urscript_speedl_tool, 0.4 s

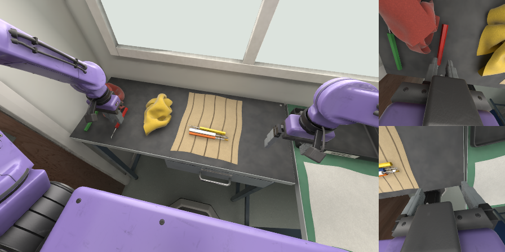R 292 436 200, 0 100 0, 98 0 -22, 94. L -290 515 354, 0 100 1, 98 0 -21, 24. Base. Head 12 58. Camera 1358, 0 85 53, 100 0 0

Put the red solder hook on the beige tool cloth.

speedl(in_tool([0.000, 0.000, 0.000, 0.00, 0.00, 0.00]), a=5) # right
rq_move(0) # right
speedl(in_tool([-0.002, -0.003, 0.050, 0.00, 0.00, 0.00]), a=5) # left
rq_move(191) # left
set_base([0.000, 0.000, 0.000])
set_head([0.00, 0.00])
